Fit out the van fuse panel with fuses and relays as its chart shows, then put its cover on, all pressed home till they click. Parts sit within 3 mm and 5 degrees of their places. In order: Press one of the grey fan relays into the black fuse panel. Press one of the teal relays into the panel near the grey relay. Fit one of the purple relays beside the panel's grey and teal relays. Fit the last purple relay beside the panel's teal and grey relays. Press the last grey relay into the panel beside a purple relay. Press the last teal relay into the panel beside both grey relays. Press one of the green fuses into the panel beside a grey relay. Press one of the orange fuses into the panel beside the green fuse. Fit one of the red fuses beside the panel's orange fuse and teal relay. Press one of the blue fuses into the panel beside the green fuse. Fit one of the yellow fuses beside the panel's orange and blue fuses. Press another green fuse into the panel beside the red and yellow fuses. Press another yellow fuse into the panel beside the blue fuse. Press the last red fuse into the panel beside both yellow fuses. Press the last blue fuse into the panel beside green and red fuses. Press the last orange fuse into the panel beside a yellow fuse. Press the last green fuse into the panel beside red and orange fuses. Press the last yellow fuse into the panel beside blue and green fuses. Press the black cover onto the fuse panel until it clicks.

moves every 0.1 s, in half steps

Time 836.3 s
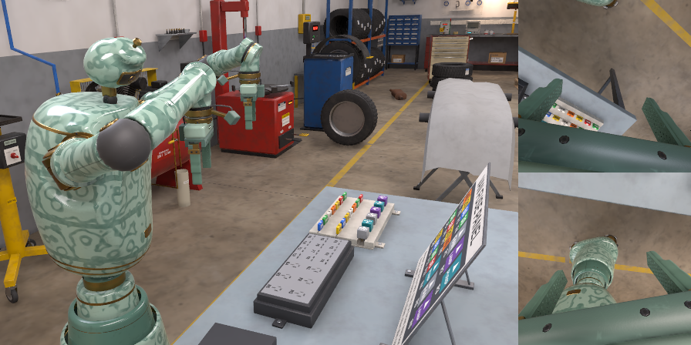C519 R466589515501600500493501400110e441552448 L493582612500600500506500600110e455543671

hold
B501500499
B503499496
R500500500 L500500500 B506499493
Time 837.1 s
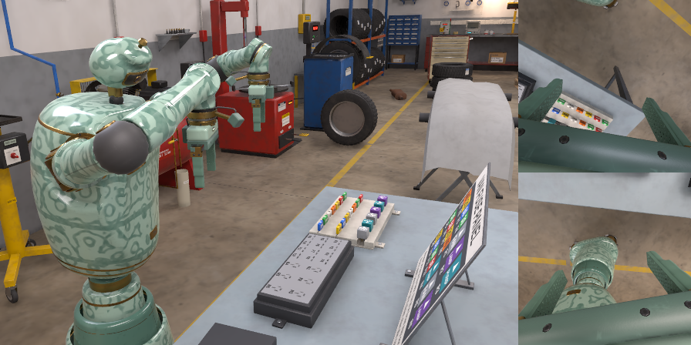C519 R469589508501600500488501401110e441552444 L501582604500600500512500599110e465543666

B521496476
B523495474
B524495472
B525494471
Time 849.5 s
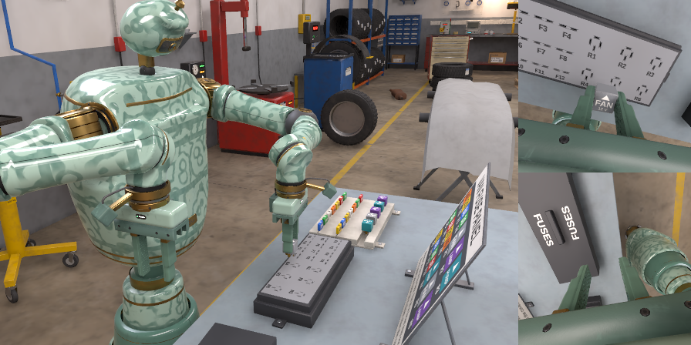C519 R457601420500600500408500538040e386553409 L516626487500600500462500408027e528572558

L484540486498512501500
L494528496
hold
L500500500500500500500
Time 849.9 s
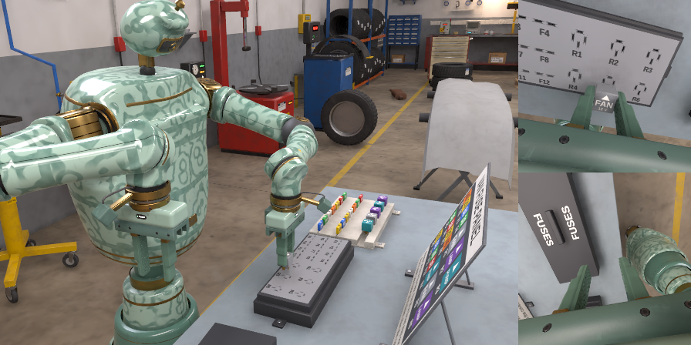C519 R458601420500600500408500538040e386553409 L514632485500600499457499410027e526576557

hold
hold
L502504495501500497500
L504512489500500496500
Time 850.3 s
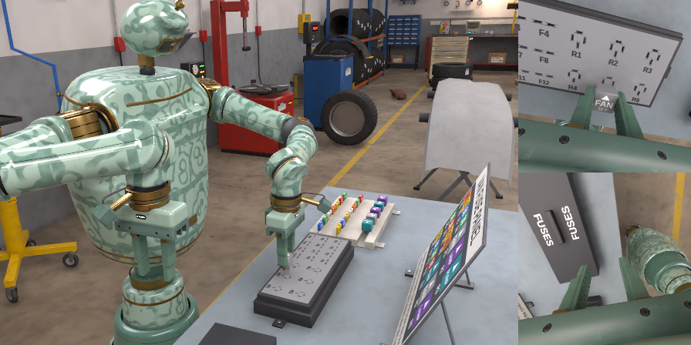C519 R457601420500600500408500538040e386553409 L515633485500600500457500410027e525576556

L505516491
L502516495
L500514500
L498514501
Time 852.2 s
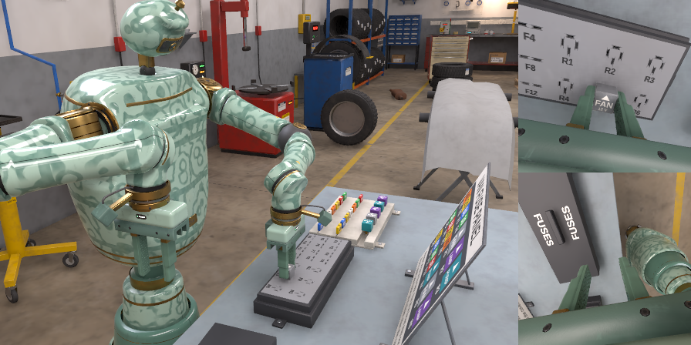C519 R458601419500600500408500538040e386553409 L515639483502600500457501410027e523580555

L499498503500500500510
hold
hold
L500500500
L500490500
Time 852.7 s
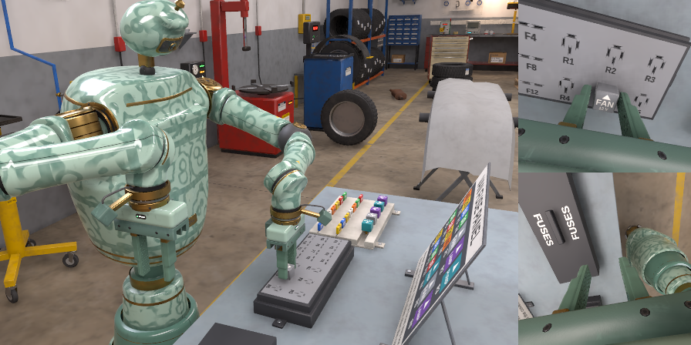C519 R457601420500600500408500538040e386553409 L515639483502600500457501410037e523580555

L504464503
L512444514500496500500
L528448533500484500500
L542464549500472500500
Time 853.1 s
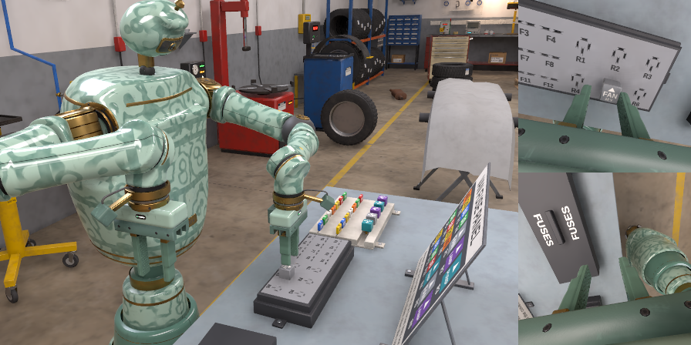C519 R457601419500600500408500538040e386553409 L518630486502600500461500408037e527574558

L552482559500464500500
L551494564502460499503
L551500564502460499500
L551502562501462502500
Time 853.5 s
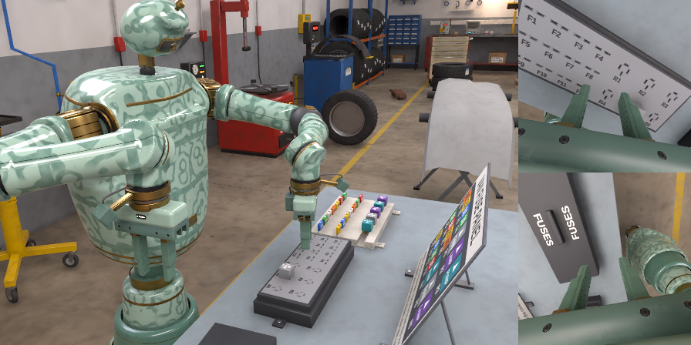C519 R457601420500600500408500538040e386553409 L528628499502600500488500401040e533571571

L553502563501462502500
L553504563500462500500
L553504563500460500500
L551504564500460500500
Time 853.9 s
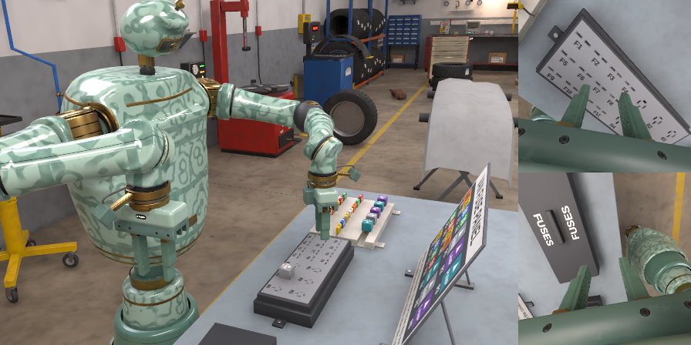C519 R457601420500600500408500538040e386553409 L539629512502600500516500401040e536570584

L551502564502462499500
L551502564500462500500
L552502561500462500500
L553504563500462500500
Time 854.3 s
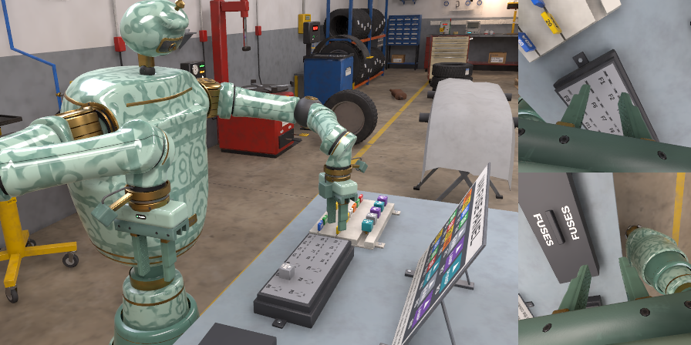C519 R457601420500600500408500538040e386553409 L550629525502600500542500409040e537569596

L553504563500460500500
L551502562500460500500
L552502561500462500500
L553502563500462500500
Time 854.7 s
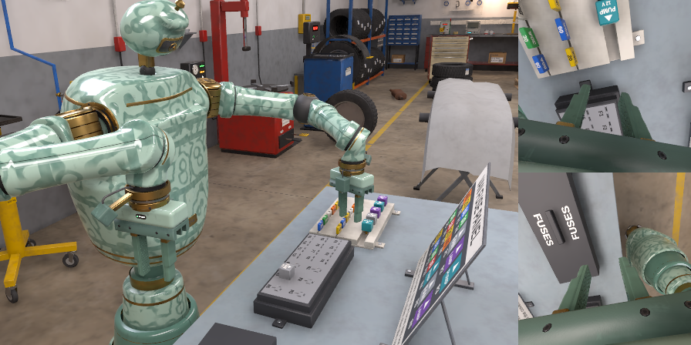C519 R457601420500600500408500538040e386553409 L561630538501600500566499425040e536568605

L551504564500462500500
L551506562500460500500
L550514560500460500500
L544526552500466500500
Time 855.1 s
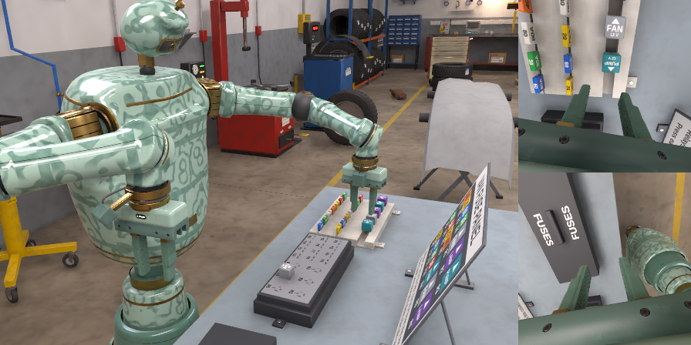C519 R457601420500600500408500538040e386553409 L572632551501600500585500447040e534568612

L531538536502476499500
L517540521502486499500
L506524508
hold
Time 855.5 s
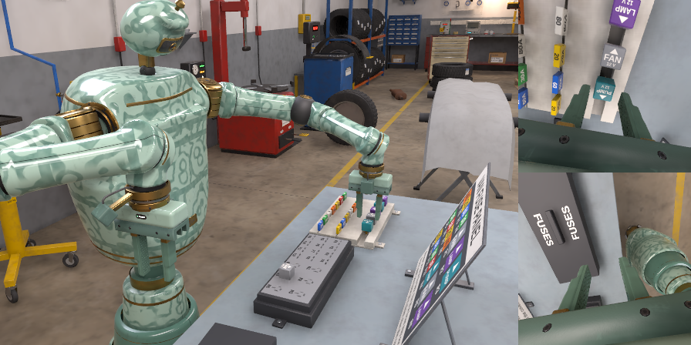C519 R458601420500600500408500538040e386553409 L576639556500600501590500457040e534571613

hold
hold
hold
L498512501
L497524499
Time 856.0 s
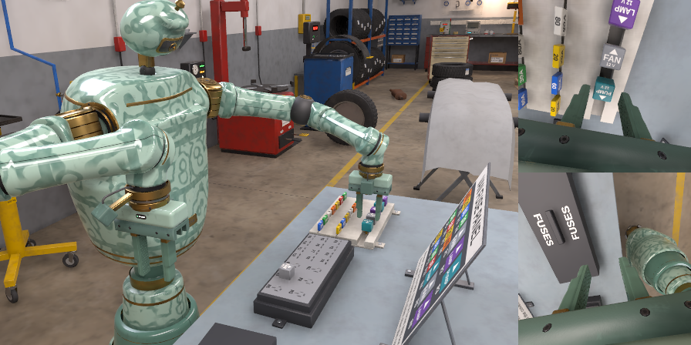C519 R457601420500600500408500538040e386553409 L576639556501600501590500457040e534572613

L497530499
L498526501
L498518501
L500510500
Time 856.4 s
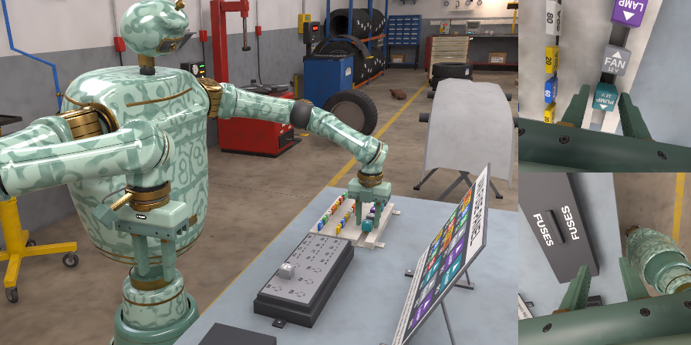C519 R457601420500600500408500538040e386553409 L576645556501600501590500457040e533574612

hold
hold
hold
L498498501498500501460
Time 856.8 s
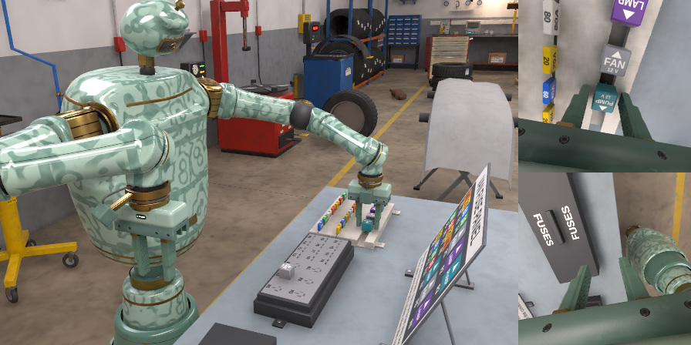C519 R457601420500600500408500538040e386553409 L576646556501600501590500457040e533575611

hold
hold
hold
L500486500
L500462500
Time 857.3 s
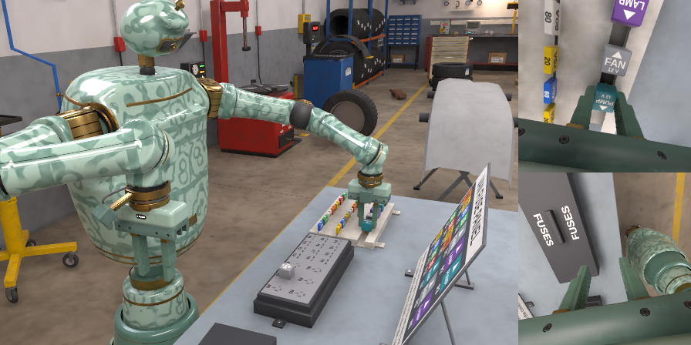C519 R457601420500600500408500538040e386553409 L576645556500600500590500457027e533574612

L496438496499496498500
L491426487500488500500
L481430469500480500500
L469442451501470502500
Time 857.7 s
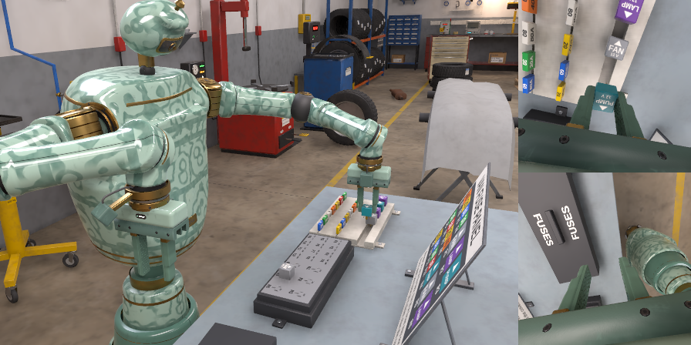C519 R457601420500600500408500538040e386553409 L574631553501600500593499464027e534568613

L458460434503464501500
L455478426500464500500
L451490424500464500500
L450494422500462500500
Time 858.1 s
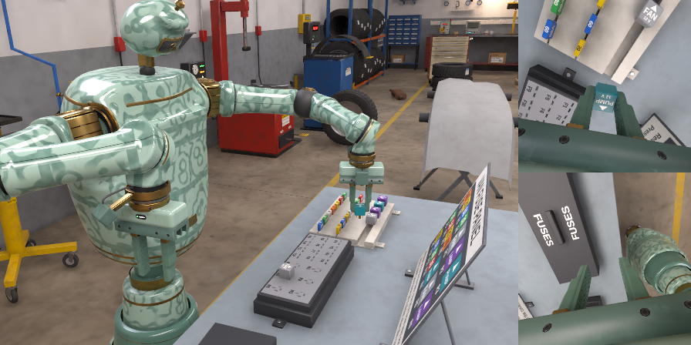C519 R457601420500600500408500538040e386553409 L565626538501600501599499490027e537564604

L450496422500462500500e508482438
L451496419498462501500
L450496422498464501500
L450496422500464500500
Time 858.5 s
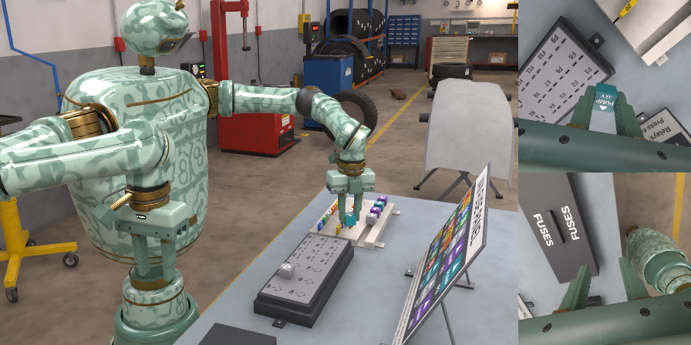C519 R457601420500600500408500538040e386553409 L555625522501600501599499517027e538561591

L450496422500462500500
L452496421500462500500
L452496421497462499500
L450496422497462499500
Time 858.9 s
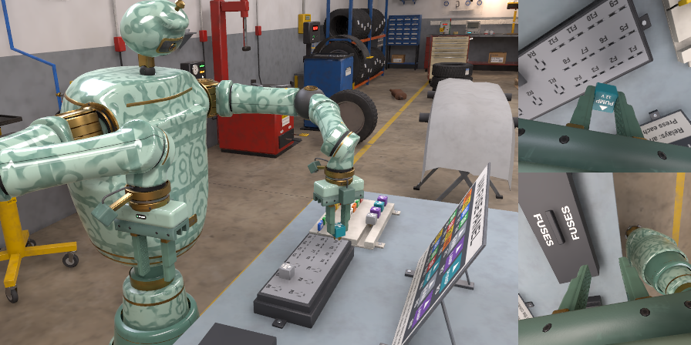C519 R457601420500600500408500538040e386553409 L545625505501600501590499543027e536559575

L450496422499464498500
L450498420500464500500
L450498422498462501500
L453496423497462499500
